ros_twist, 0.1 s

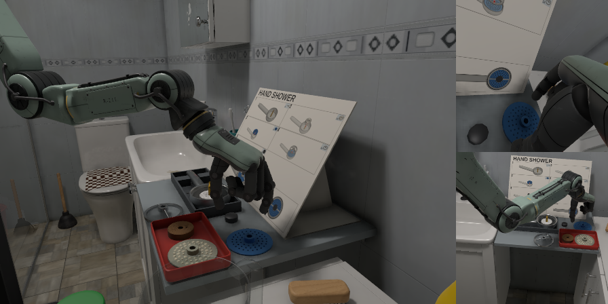R 757 -108 72, 3 0 -100, 98 -18 3, 49, tips 20 9 149, 20 101 149, 8 52 89, -13 48 79. Base. Camera 826 -662 342, -16 95 -28, 99 16 -2

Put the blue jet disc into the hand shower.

twist: {linear: {x: 0.043, y: -0.061, z: -0.109}, angular: {x: 0.01, y: -0.03, z: -0.03}}
gripper: {position: 0.035}
thumb: {thumb_x: 0.010, thumb_y: 0.035, thumb_z: -0.064}
index: {index_x: 0.010, index_y: -0.029, index_z: -0.052}
middle: {middle_x: 0.000, middle_y: 0.000, middle_z: 0.000}
ring: {ring_x: 0.000, ring_y: 0.000, ring_z: 0.000}
cmd_vel: {linear: {x: 0.000, y: 0.000}, angular: {z: 0.00}}
